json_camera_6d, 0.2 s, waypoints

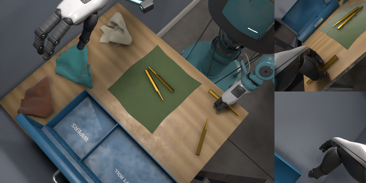R -151 -91 481, -47 68 57, -52 31 -80, 80, tips 15 -1 124, 21 94 125, 4 95 125. L 345 35 935, 0 28 96, 72 -67 19, 29, tips 15 -25 124, 21 -69 125, 4 -69 125. Base. Camera 1773, 1 -29 -96
{"right": {"position": [-0.151, -0.091, 0.481], "rotation": [0.714, 0.670, -0.204, -0.518, 0.309, -0.797], "gripper": 0.080, "thumb": [0.015, -0.001, 0.124], "index": [0.021, 0.094, 0.125], "middle": [0.004, 0.095, 0.125]}, "left": {"position": [0.345, 0.035, 0.935], "rotation": [-0.696, -0.690, 0.199, 0.718, -0.669, 0.193], "gripper": 0.029, "thumb": [0.015, -0.025, 0.124], "index": [0.021, -0.069, 0.125], "middle": [0.004, -0.069, 0.125]}, "base": [0.000, 0.000, 0.000]}

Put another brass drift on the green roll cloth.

{"right": {"position": [-0.151, -0.091, 0.481], "rotation": [0.714, 0.670, -0.204, -0.518, 0.309, -0.797], "gripper": 0.081, "thumb": [0.015, -0.001, 0.124], "index": [0.021, 0.094, 0.125], "middle": [0.004, 0.095, 0.125]}, "left": {"position": [0.345, 0.036, 0.939], "rotation": [-0.696, -0.690, 0.199, 0.718, -0.669, 0.193], "gripper": 0.029, "thumb": [0.015, -0.025, 0.124], "index": [0.021, -0.069, 0.125], "middle": [0.004, -0.069, 0.125]}, "base": [0.000, 0.000, 0.000]}
